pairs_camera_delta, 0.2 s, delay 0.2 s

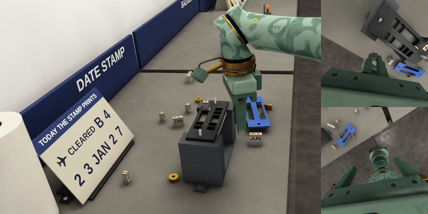R 459 -356 893, 14 87 47, 60 -45 66, 110. L 178 31 725, 15 87 47, -2 -47 88, 13. Base. Camera 535, -14 -87 -47

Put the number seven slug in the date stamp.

R: position x=+0 y=+0 z=+0 | L: position x=-46 y=-36 z=-9 rotation rx=-6.1 ry=-38.7 rz=-20.1 grip=-6
